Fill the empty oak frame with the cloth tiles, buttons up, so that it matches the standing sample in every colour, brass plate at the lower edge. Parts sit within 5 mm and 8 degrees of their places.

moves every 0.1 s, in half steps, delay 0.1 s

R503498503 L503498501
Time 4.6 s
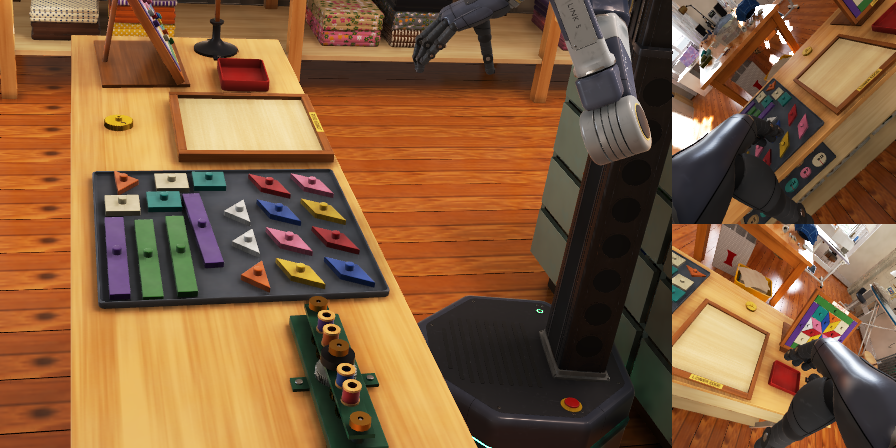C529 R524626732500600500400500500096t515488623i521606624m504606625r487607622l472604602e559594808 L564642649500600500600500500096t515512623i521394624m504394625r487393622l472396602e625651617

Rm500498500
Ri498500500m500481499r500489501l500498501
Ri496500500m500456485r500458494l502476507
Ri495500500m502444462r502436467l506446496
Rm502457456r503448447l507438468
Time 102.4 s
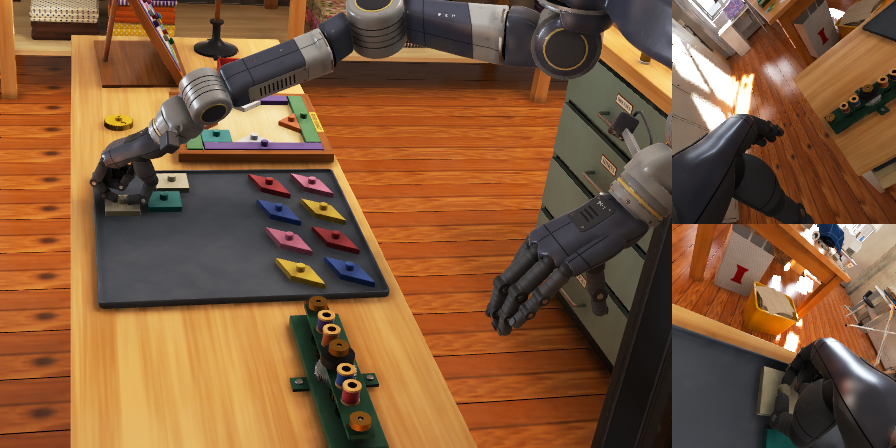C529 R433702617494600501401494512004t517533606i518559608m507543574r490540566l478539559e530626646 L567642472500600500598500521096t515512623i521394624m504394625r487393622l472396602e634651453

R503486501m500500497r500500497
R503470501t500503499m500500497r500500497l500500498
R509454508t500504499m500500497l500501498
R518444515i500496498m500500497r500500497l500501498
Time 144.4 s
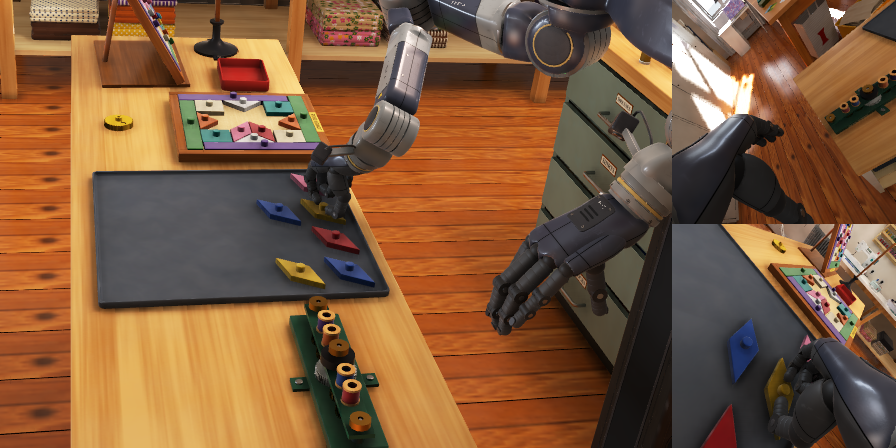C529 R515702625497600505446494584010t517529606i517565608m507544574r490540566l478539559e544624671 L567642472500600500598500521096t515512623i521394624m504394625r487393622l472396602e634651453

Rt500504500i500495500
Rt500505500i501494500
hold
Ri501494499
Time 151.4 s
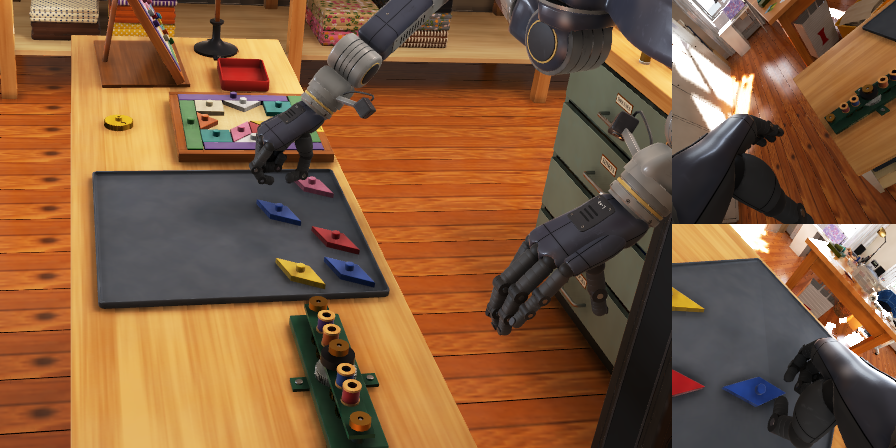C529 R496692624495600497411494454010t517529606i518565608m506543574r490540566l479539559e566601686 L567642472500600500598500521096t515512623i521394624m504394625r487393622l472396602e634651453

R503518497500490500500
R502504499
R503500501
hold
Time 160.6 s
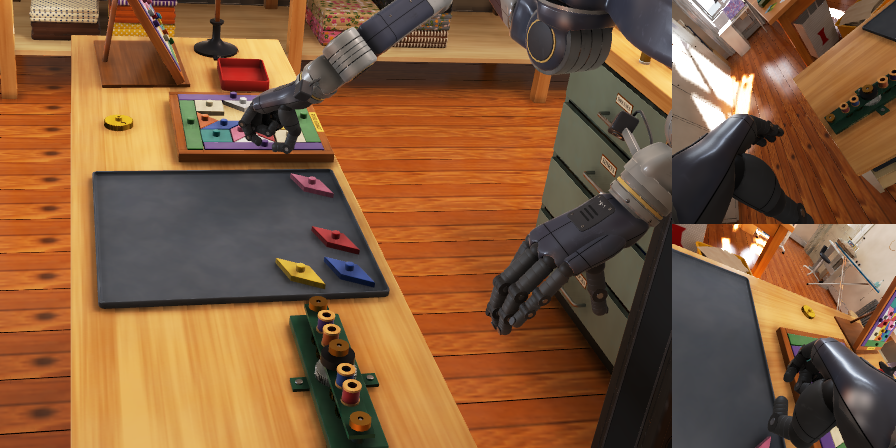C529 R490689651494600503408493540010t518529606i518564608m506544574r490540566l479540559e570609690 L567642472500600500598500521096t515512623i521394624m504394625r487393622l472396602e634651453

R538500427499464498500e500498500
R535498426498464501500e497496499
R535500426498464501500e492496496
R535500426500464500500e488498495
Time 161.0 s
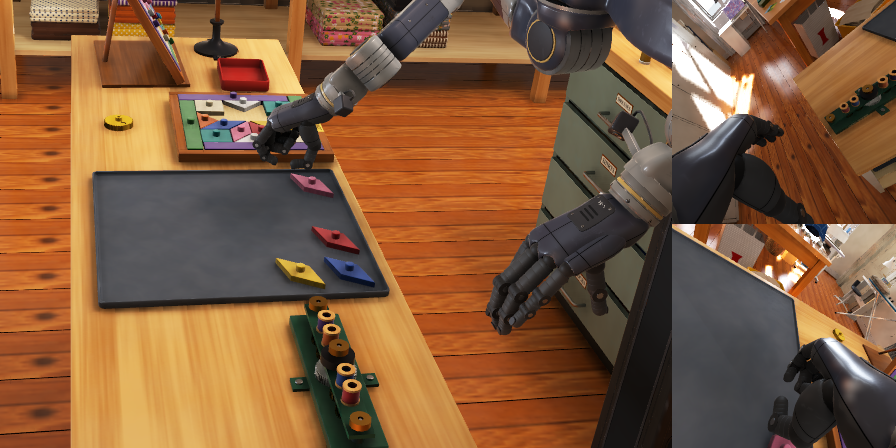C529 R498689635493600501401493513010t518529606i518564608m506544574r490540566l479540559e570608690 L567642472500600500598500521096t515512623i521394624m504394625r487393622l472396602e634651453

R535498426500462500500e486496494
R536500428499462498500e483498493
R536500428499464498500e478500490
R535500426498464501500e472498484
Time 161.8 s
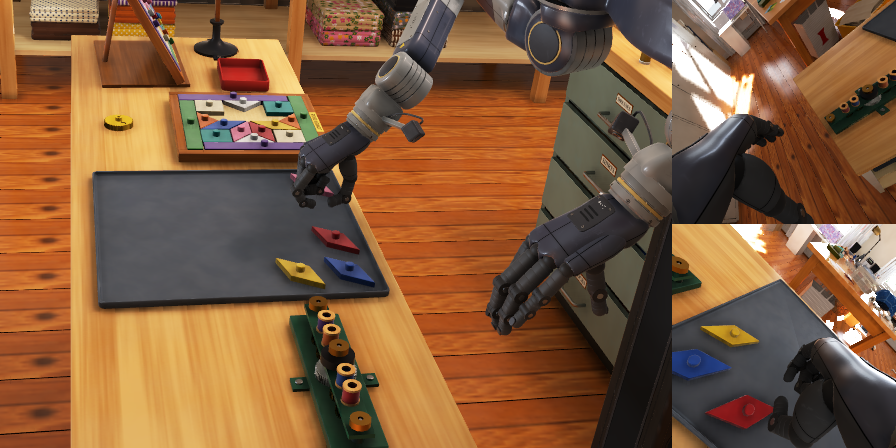C529 R513689602494600498409494458010t518529606i518564608m506544574r490540566l479540559e561608685 L567642472500600500598500521096t515512623i521394624m504394625r487393622l472396602e634651453

R534500428498464501500e458494467
R533502433498464501500
R531508438499464498500
R524516450500464500500
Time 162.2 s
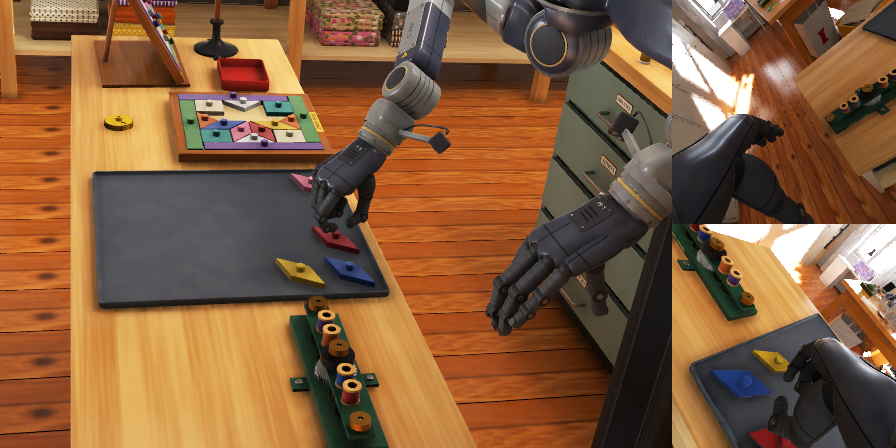C529 R520690586495600496424494435010t518529606i518564608m506544574r490540566l479540559e552607678 L567642472500600500598500521096t515512623i521394624m504394625r487393622l472396602e634651453

R518524465500464500500
R511528482500470500500
R504526492498478501500
R504516499
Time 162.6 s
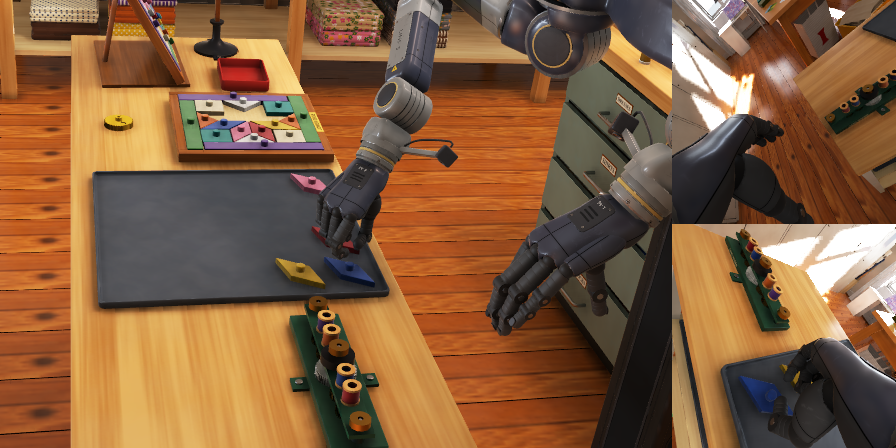C529 R524695579496600496442494418010t518529606i518564608m506544574r490540566l479540559e545606671 L567642472500600500598500521096t515512623i521394624m504394625r487393622l472396602e634651453

hold
R503498501500500500500
hold
hold
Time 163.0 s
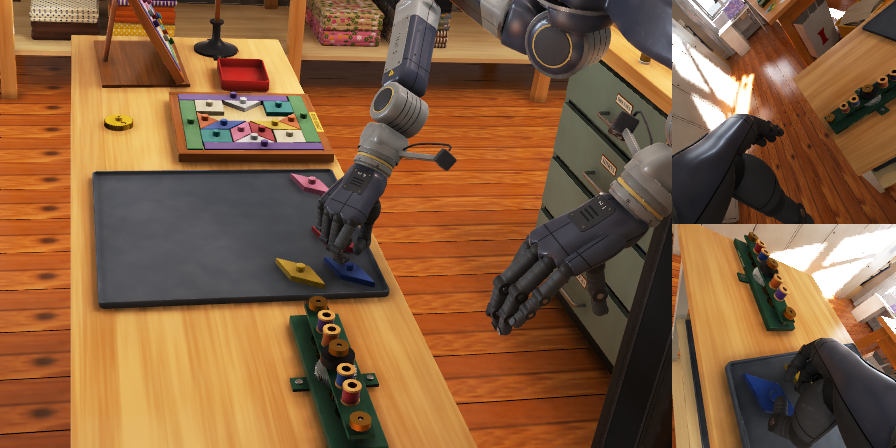C529 R524697579496600495445494417010t518529606i518564608m506544574r490540566l479540559e545607671 L567642472500600500598500521096t515512623i521394624m504394625r487393622l472396602e634651453

R499514503
R499526503
R501526504
R501520504
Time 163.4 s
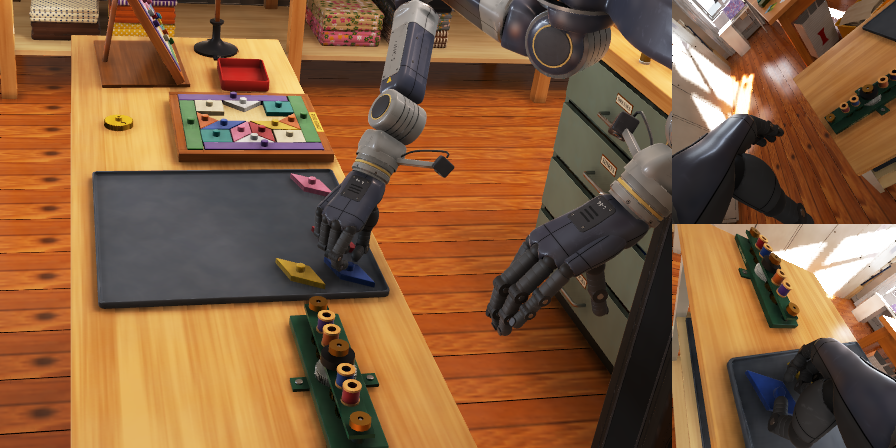C529 R523700579496600495445494417010t518529606i518564608m506544574r490540566l479540559e544610671 L567642472500600500598500521096t515512623i521394624m504394625r487393622l472396602e634651453

hold
hold
hold
Rt500505501i500495500
hold
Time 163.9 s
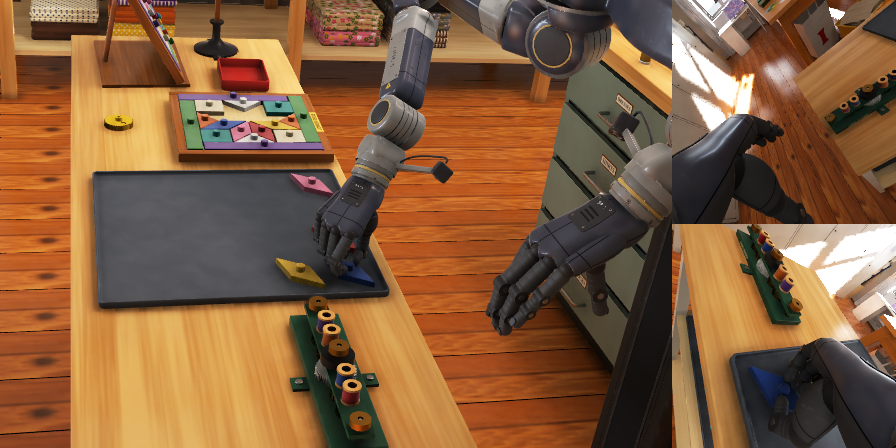C529 R523702579496600495445494417009t517530606i518564608m506544574r490540566l479540559e545613672 L567642472500600500598500521096t515512623i521394624m504394625r487393622l472396602e634651453

Ri500495500
Ri501495500
R502502499t500497500i500499499
Rt501499499i501497498m500500499r500500498l500500499
Rt501500499m500500497r500500497l500500497
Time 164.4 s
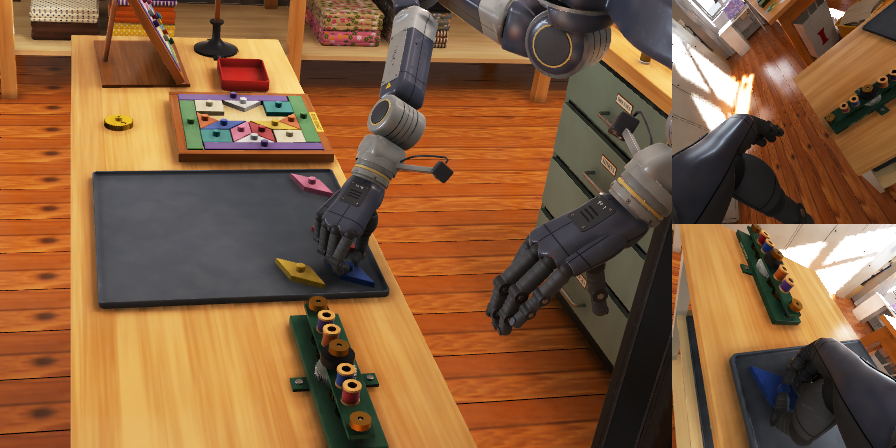C529 R523702579496600495445494417003t517534606i518559608m506544574r490540566l479540559e545613672 L567642472500600500598500521096t515512623i521394624m504394625r487393622l472396602e634651453

Rt501502499i501497499
R503492501i500497499m500500497r500500497
R503480501t500502500m500500497r500500497l500500498
R499464504500502500500i500496499m500500497l500500498e500450494
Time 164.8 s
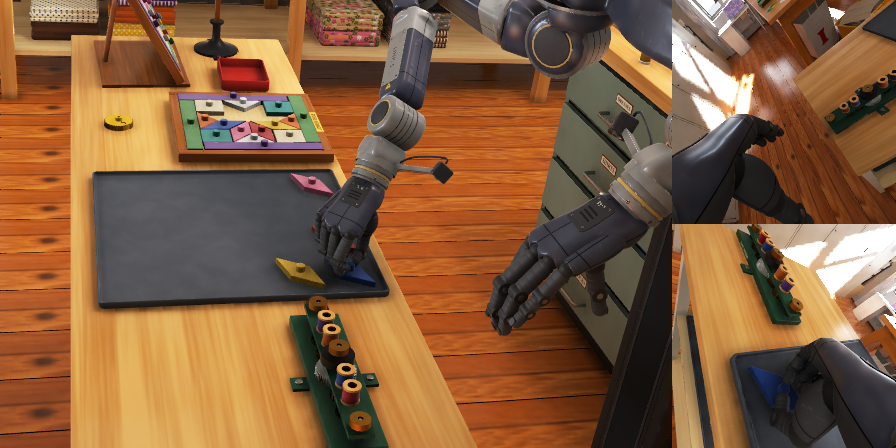C529 R524702579496600495445494417002t518534605i519558608m506544571r490540563l479540556e545613672 L567642472500600500598500521096t515512623i521394624m504394625r487393622l472396602e634651453

R498448513500508500500t500503499m500500497r500500497l500501498
R494448533500518500500m500500497r500501498l500501498e533456523
R488462562500528500500e556484549
R483478585500532500500e568492556
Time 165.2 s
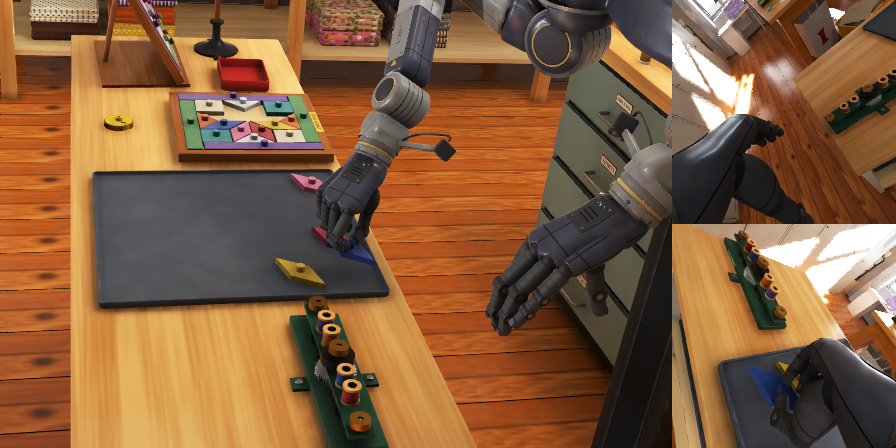C529 R522692583496600496439494421002t518534606i518558608m506544567r491540560l479540554e548603674 L567642472500600500598500521096t515512623i521394624m504394625r487393622l472396602e634651453

R478492595500534500500r499501499
R476498596500536500500
R478500595500536500500
R480500595500536500500
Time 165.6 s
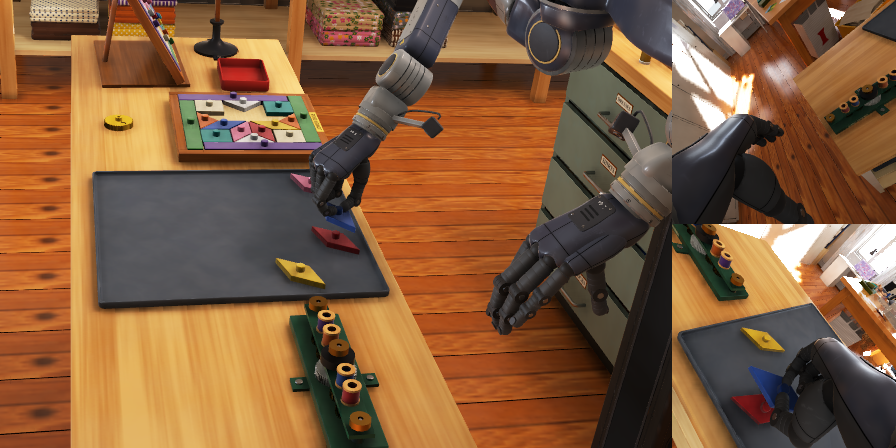C529 R518689602495600496421494439002t518534606i518558608m506544566r490541559l478541553e564602685 L567642472500600500598500521096t515512623i521394624m504394625r487393622l472396602e634651453

R480500595500536500500e560490523
R478500595500536500500
R476500596500534500500
R478498595500534500500
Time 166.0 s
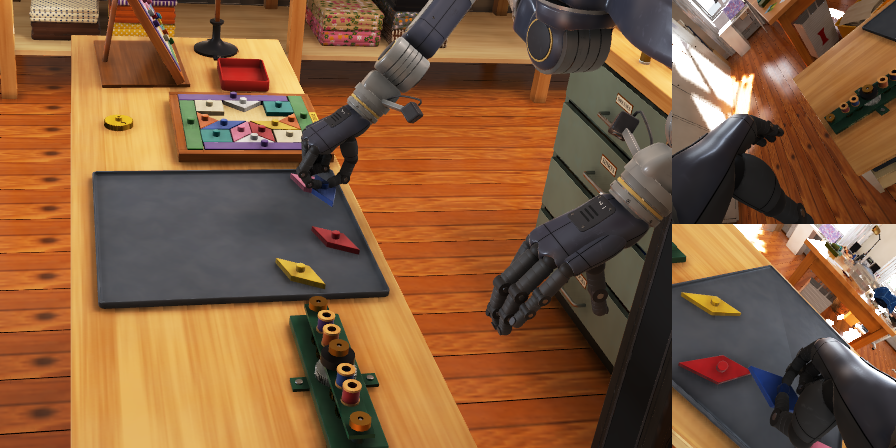C529 R513690623494600497407494463002t518534606i518558608m506544566r490541559l478541553e578601691 L567642472500600500598500521096t515512623i521394624m504394625r487393622l472396602e634651453

R480498595502536499500
R478498595503536501500e529494505
R478500595501536502500
R478500595500536500500
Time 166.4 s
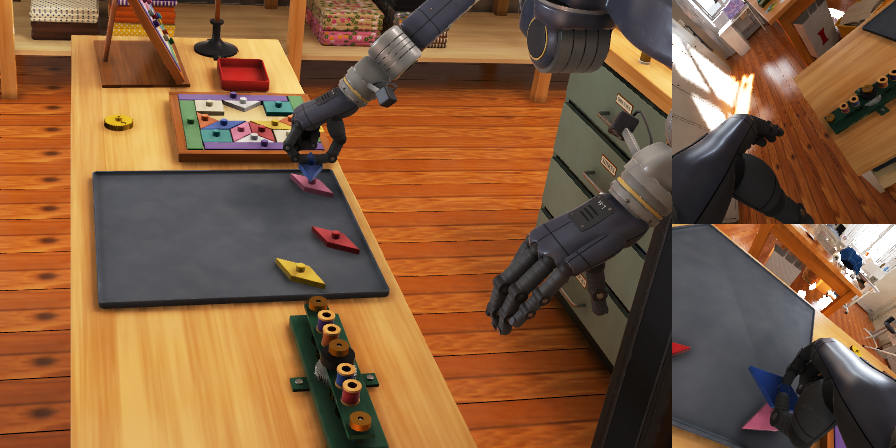C529 R507689644494600499401494489002t518534606i518558608m506544566r490541559l478541553e587599693 L567642472500600500598500521096t515512623i521394624m504394625r487393622l472396602e634651453

R480500595500534500500
R478498595502534499500e506496500
R478498595500536500500e499496498
R478498595500536500500e496502499
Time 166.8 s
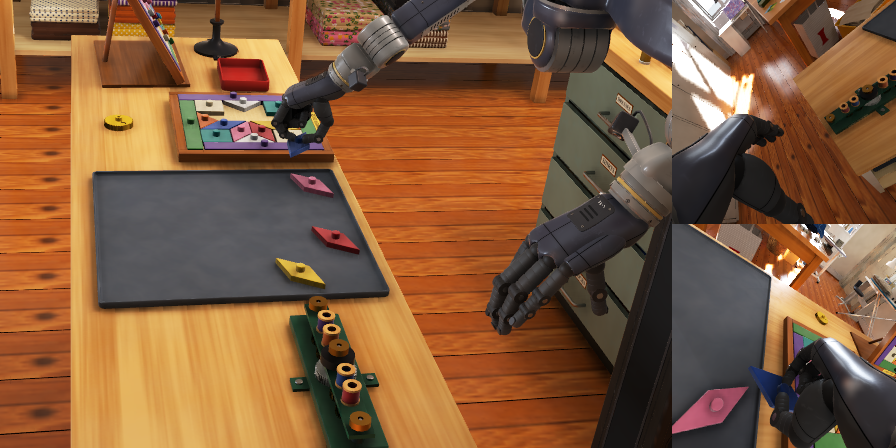C529 R502690666494600501401494516002t518534606i518558608m506544566r490541559l478541553e590599694 L567642472500600500598500521096t515512623i521394624m504394625r487393622l472396602e634651453

R480498595502536499500e496504501
R479498593503536501500e487506500
R479500593501536502500e483508499
R479500593500534500500e479510498
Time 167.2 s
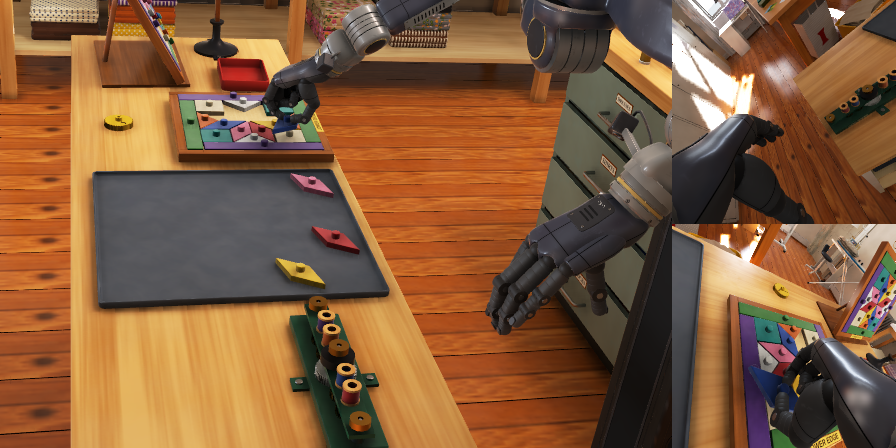C529 R497689687495600503410494542002t518534606i518558608m506544566r490541559l478541553e589599693 L567642472500600500598500521096t515512623i521394624m504394625r487393622l472396602e634651453

R479498591500534500500e477514499
R481502579502536499500e472518498
R487512563503536501500e472524498
R491518543503530501500e472522496
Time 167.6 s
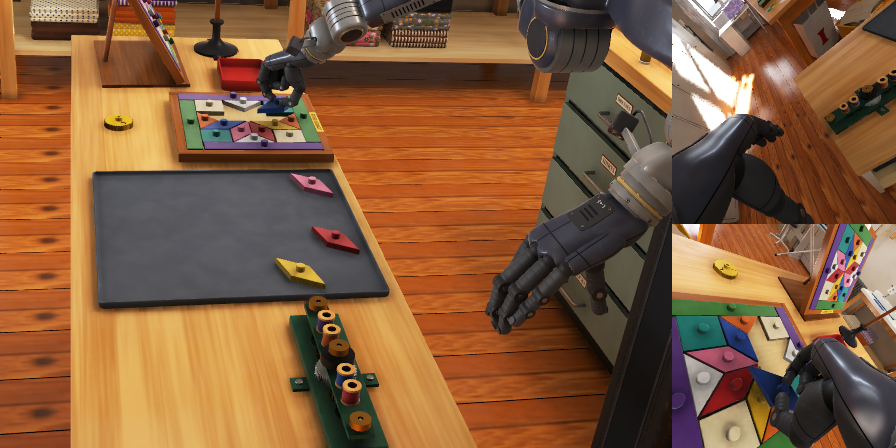C529 R492690706496600503424495565002t518534606i518558608m506544566r490541559l478541553e584602693 L567642472500600500598500521096t515512623i521394624m504394625r487393622l472396602e634651453

R495522523500520500500
R499518509500510500500
hold
R503500501
